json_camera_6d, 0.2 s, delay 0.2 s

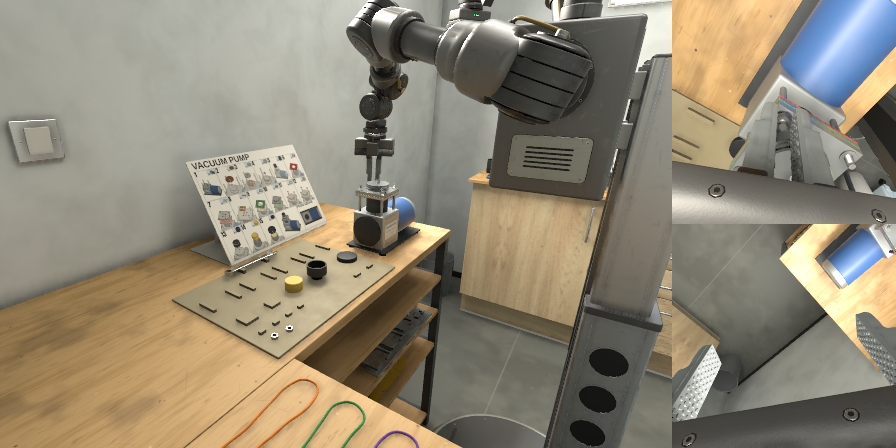R 376 -482 1080, 0 94 34, -91 13 -39, 110. L 113 -135 1119, 0 94 34, 97 9 -24, 12. Base. Camera 444, 0 -94 -34
{"right": {"position": [0.376, -0.482, 1.080], "rotation": [0.409, 0.309, -0.859, -0.912, 0.133, -0.387], "gripper": 0.110}, "left": {"position": [0.113, -0.135, 1.119], "rotation": [0.255, -0.326, 0.910, 0.967, 0.087, -0.239], "gripper": 0.012}, "base": [0.000, 0.000, 0.000]}

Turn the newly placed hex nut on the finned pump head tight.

{"right": {"position": [0.376, -0.482, 1.080], "rotation": [0.409, 0.309, -0.859, -0.913, 0.133, -0.387], "gripper": 0.110}, "left": {"position": [0.117, -0.134, 1.116], "rotation": [0.961, -0.093, 0.260, 0.276, 0.327, -0.904], "gripper": 0.008}, "base": [0.000, 0.000, 0.000]}
